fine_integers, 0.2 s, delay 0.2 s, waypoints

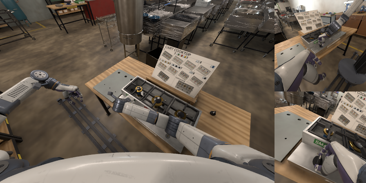R 507 87 879, 16 22 -96, 77 -64 -2, 18, tips 16 24 124, 16 69 125, 7 45 62, -10 43 56, -22 42 51. L 442 389 1012, -44 -24 -87, -47 88 0, 17, tips 15 -24 124, 15 -69 126, 6 -43 74, -10 -40 66, -21 -39 60. Base. Head 0 52. Camera 125 0 1523, 62 0 -79, 0 -100 0
50677,8733,87873,-27050,-12656,-3617,1831,1558,2390,12443,1571,6935,12523,667,4507,6237,-995,4307,5564,-2189,4174,5056,44203,38943,101176,6390,-25525,1715,1744,1453,-2378,12416,1482,-6947,12555,584,-4298,7359,-954,-4010,6585,-2131,-3864,5993,0,0,0,-15,9071

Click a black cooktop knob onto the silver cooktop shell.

50690,8656,87105,-27106,-12690,-3567,256,1701,4104,12029,1755,5300,12107,669,4429,6288,-1008,4331,5552,-2118,4093,5124,44173,38989,101147,6391,-25525,1715,1707,1459,-2337,12373,1458,-6919,12551,662,-4356,7369,-961,-3998,6488,-2111,-3859,5999,-3,4,2,-20,9070
